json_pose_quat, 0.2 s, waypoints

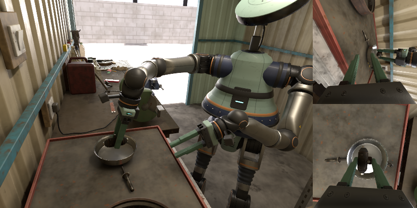R 637 -336 75, 20 -21 -96, -69 -72 1, 42. L 573 -142 72, 59 -69 -42, 20 -38 90, 35. Camera 1062 22 473, -81 -40 -42, -47 88 5
{"right": {"position": [0.637, -0.336, 0.075], "rotation": [0.061, 0.918, -0.369, 0.133], "gripper": 0.042}, "left": {"position": [0.573, -0.142, 0.072], "rotation": [0.494, 0.804, 0.255, 0.211], "gripper": 0.035}}

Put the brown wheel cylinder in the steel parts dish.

{"right": {"position": [0.635, -0.337, 0.072], "gripper": 0.033}, "left": {"position": [0.572, -0.142, 0.072]}}
